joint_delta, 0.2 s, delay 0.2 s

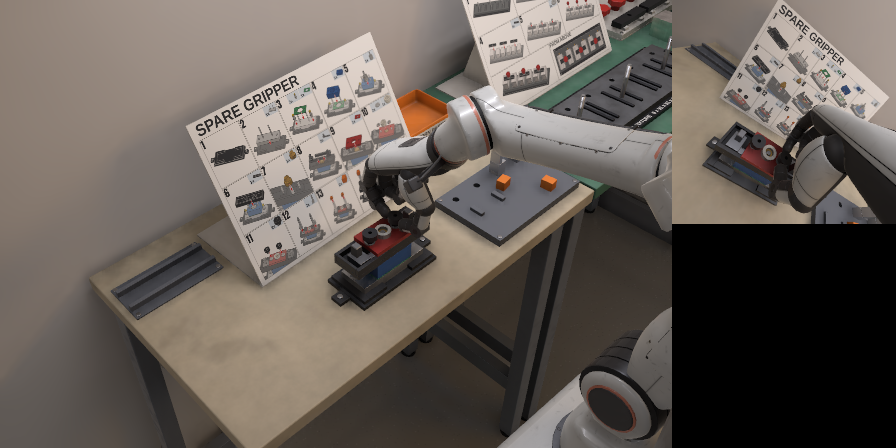R joints -1 -22 126 -11 44 -12, 507 29 93, 1 0 -100, 100 2 1, 13, tips 26 42 155, 25 88 157, 9 64 98, -14 60 88, -31 58 79. Torso joints 345. Base. Camera -168 690 942, 58 -46 -67, -65 -76 -4

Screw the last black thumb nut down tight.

R500500500499500501494t481506500i516495500m500500500r500500500l501500499 B500500500
